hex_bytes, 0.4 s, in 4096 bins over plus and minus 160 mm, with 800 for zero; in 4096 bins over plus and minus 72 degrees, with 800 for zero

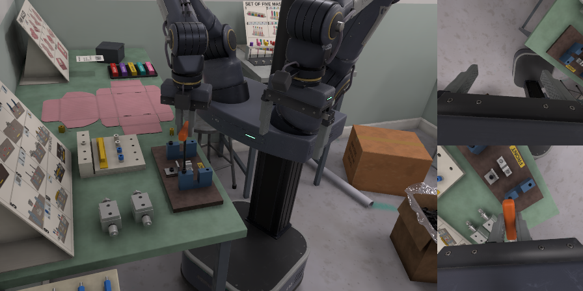R -50 438 775, 0 100 0, 98 0 -17, 17. L 163 346 604, 0 100 0, -75 0 66, 110. Base. Camera 633, 4 52 85, 100 -7 0

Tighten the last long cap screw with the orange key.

8127F4815800800800FF0800800800800800800000800800800
